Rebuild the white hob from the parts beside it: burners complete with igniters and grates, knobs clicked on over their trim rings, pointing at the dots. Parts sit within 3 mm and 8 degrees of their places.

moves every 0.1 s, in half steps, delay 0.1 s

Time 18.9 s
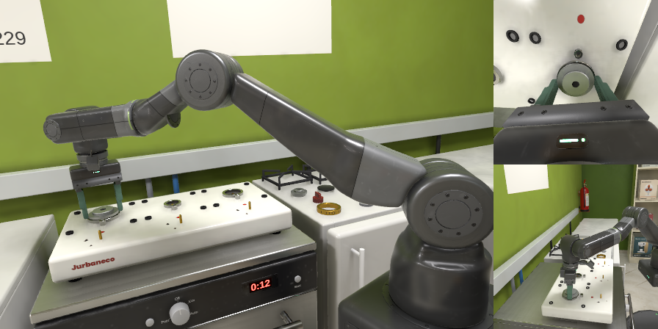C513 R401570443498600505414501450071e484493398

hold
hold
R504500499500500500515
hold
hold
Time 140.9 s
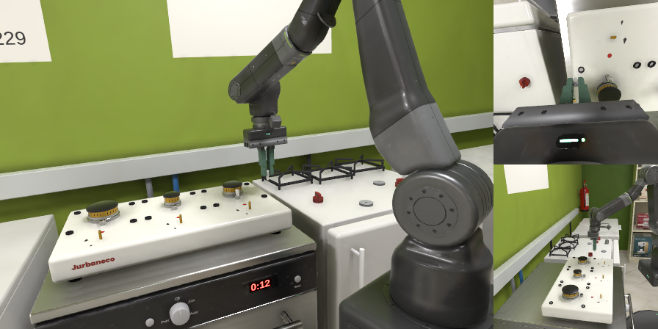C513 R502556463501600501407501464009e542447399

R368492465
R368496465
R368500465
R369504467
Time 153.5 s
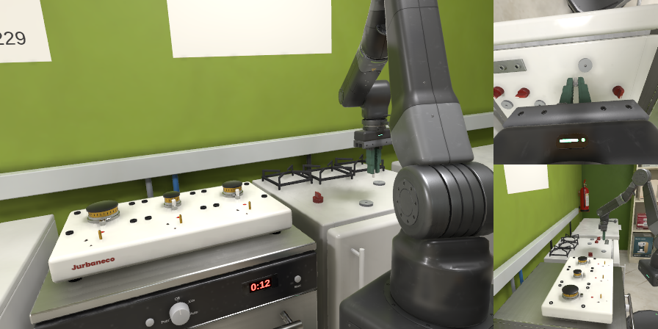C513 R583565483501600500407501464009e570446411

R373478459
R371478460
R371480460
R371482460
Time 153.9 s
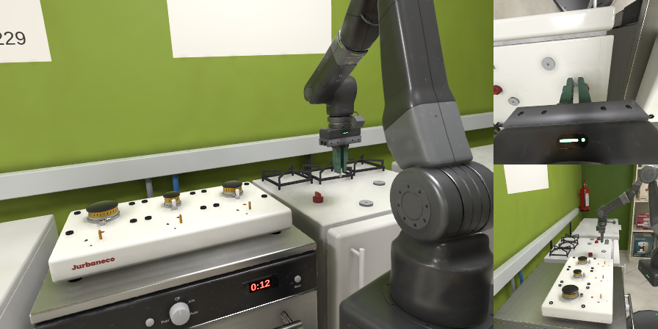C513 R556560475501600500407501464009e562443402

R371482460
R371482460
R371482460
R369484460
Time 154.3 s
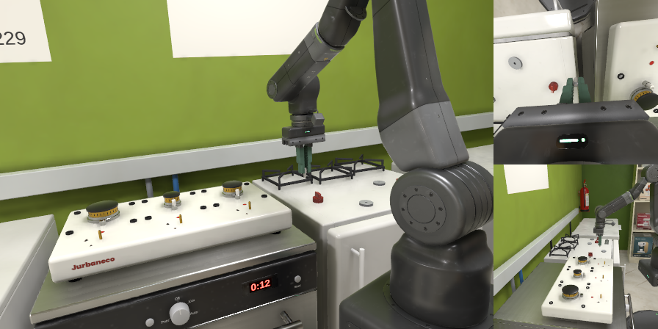C513 R528557466501600501407501464009e555443397

R369486460
R369486462
R371486462
R369488460
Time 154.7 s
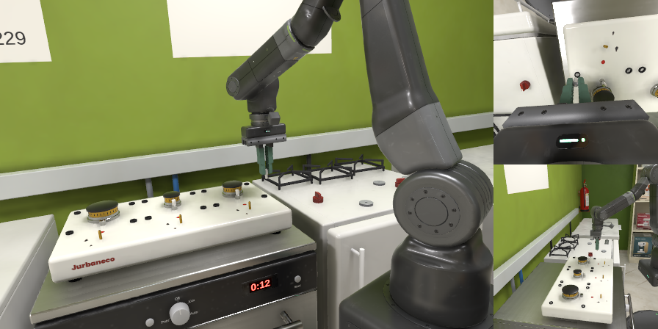C513 R501554458501600501407501464009e545445395

R369488460
R369490460
R371492460
R371494460
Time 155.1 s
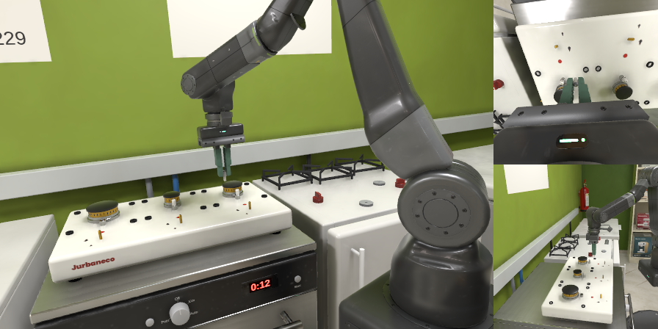C513 R473551450501600500407501464009e531450395

R371494462
R371496462
R371500460
R371504460
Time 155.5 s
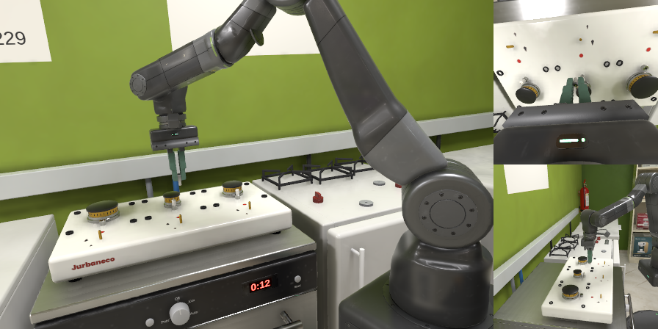C513 R445551442501600500407501464009e514459394

R373510461
R378516462
R387528465
R403538469
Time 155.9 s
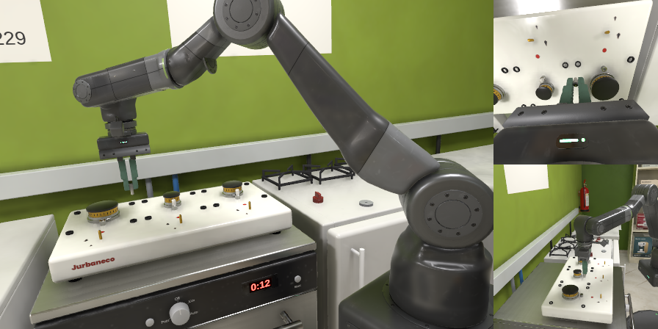C513 R418554434501600500407501464009e496475393

R437542479
R470538490
R491520497
hold
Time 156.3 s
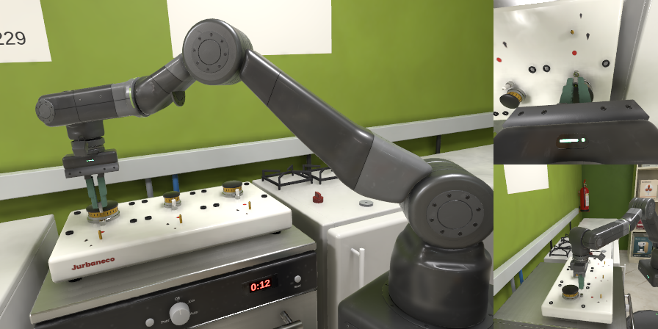C513 R406562430500600500407501464009e488484392

hold
hold
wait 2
R504498501
R507498502
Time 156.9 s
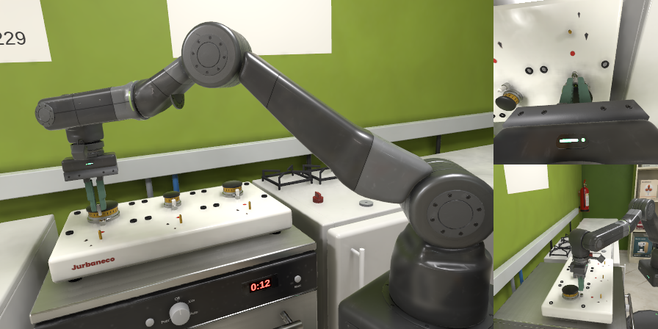C513 R406562430500600500407500464009e488484392

hold
hold
hold
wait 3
R502506499
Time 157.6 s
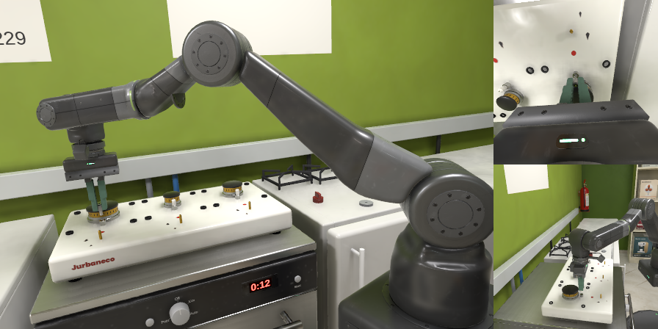C513 R406562430500600500407500464009e488483392

R502514499
R504518499
R504514499
hold
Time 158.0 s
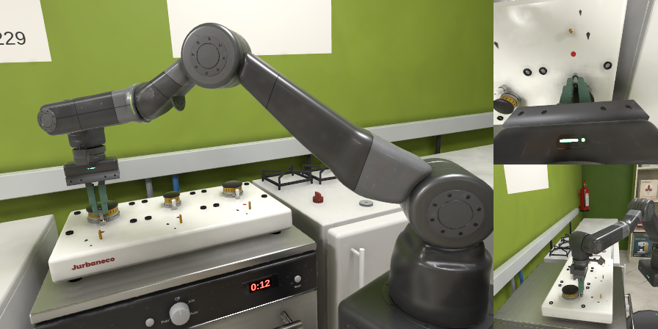C513 R406566430500600500407500464009e488484392

hold
hold
R502508499
R502516499
R504514499
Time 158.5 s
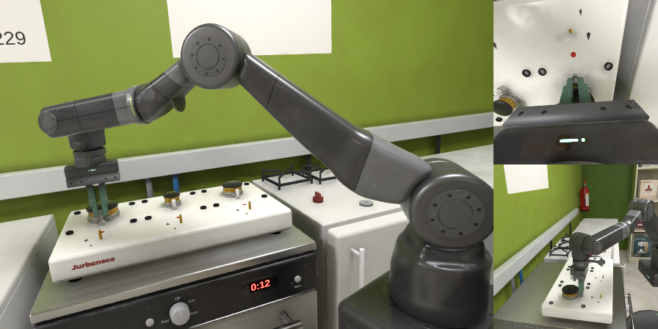C513 R406567430500600500407500464009e487485392

hold
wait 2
R502500499500500500515
hold
hold
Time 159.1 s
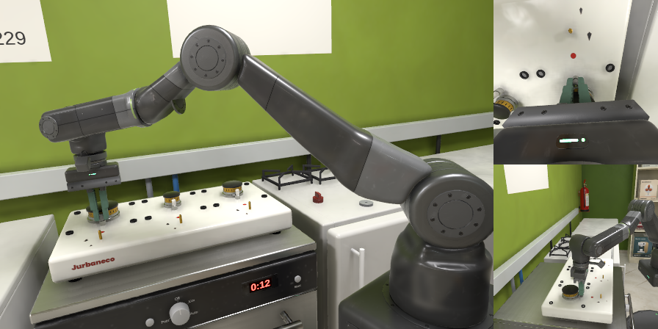C513 R406569430500600500407500464009e487485392

hold
hold
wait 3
R504474501
R505446503500502500500
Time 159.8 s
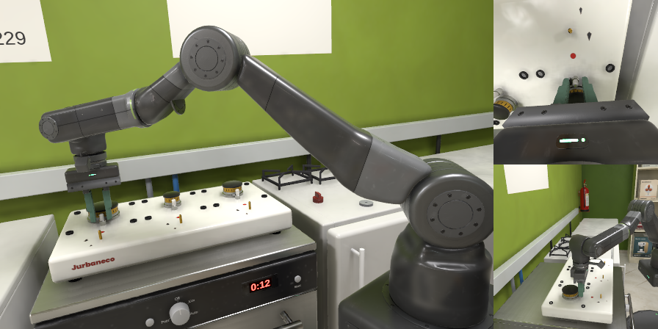C513 R406569430500600500407500464024e488485392

R511414507500508500500
R522398516500512500506
R540392534500514500500
R555402550500514500500
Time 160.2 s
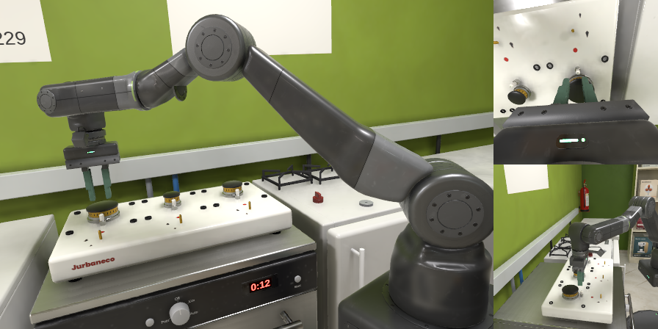C513 R409550433500600500405500470024e493478393

R571420568500514500500
R582440578500514500500
R590460584500516500500
R593476587500516500500
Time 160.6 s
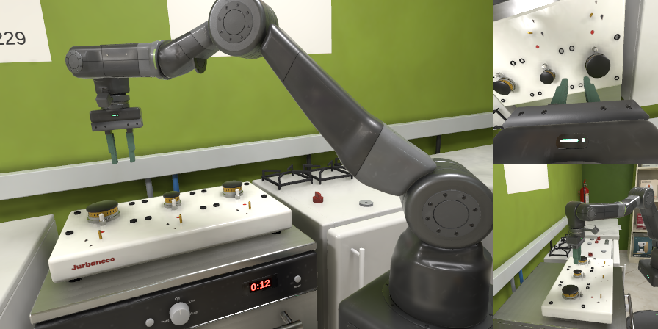C513 R424535448500600500402500480030e505468399

R594488589500514500500
R594494589500514500500
R594502589500516500500
R596510588499516498500
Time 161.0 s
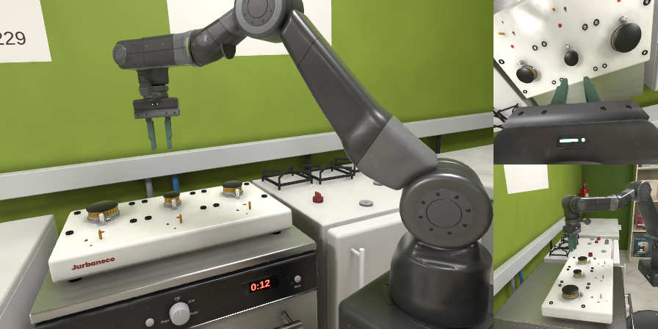C513 R444533466499600500400499492030e515463407

R594514589501514498500
R593518587502514499500
R593522587500514500500
R593526587500514500500
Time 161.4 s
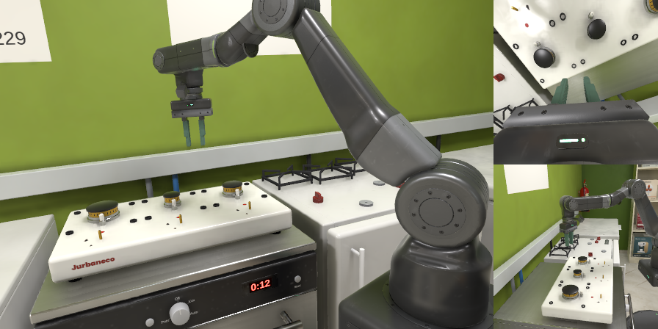C513 R464537485500600500400500502030e523462416

R591530587502514499500
R591530585502516499500
R590532584500516500500
R590536584500516500500
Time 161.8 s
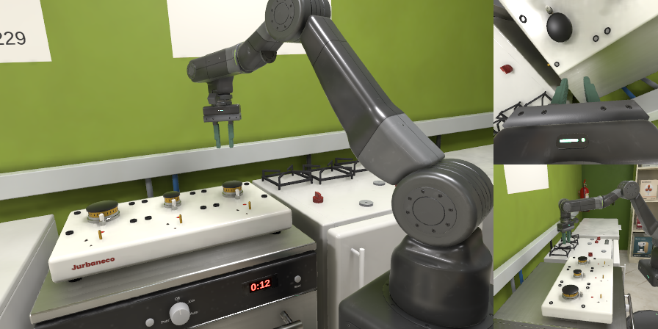C513 R483543504500600500401500514030e529465426

R588540584502514499500
R588542582502514499500
R588544582502514499500
R586546583500514500500
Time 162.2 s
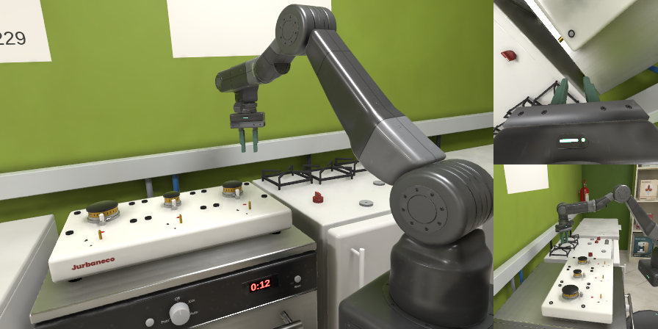C513 R502552522500600500403500524030e534472439

R584550579500516500500
R582554578502516499500
R575554569502514499500
R564554560502510499500
